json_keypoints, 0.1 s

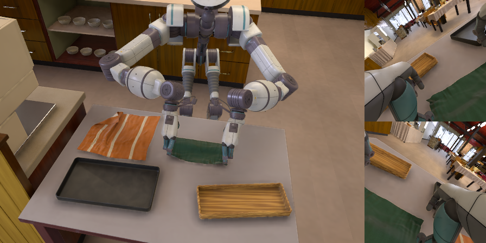R 900 -183 58, 4 0 -100, 98 -19 4, 41, tips 21 16 146, 22 100 148, 9 55 93. L 939 55 59, 5 -1 -100, -98 19 -5, 40, tips 21 -16 147, 22 -100 148, 9 -54 93. Base. Camera 1760 -144 997, -74 0 -67, -1 100 2
{"right": {"points": [894.5, -183.3, 177.5, 870.1, -177.4, 56.3, 929.7, -188.7, 58.9], "thumb": [21.4, 16.0, 146.4], "index": [21.8, 99.7, 147.7], "middle": [8.9, 54.7, 93.0]}, "left": {"points": [933.5, 56.8, 178.8, 909.7, 61.1, 57.4, 968.9, 49.8, 60.4], "thumb": [21.4, -16.2, 146.6], "index": [21.9, -99.8, 147.8], "middle": [8.8, -54.2, 92.8]}, "base": [0.0, 0.0, 0.000]}

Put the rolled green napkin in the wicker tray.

{"right": {"points": [846.5, -185.4, 185.6, 818.0, -179.0, 65.3, 878.3, -190.4, 66.0], "thumb": [21.7, 16.0, 146.3], "index": [21.8, 99.8, 147.7], "middle": [8.5, 54.7, 92.7]}, "left": {"points": [893.7, 75.5, 185.8, 866.4, 80.7, 65.2, 925.5, 69.4, 66.3], "thumb": [21.3, -16.1, 146.6], "index": [21.5, -100.3, 147.9], "middle": [8.8, -54.3, 92.6]}}
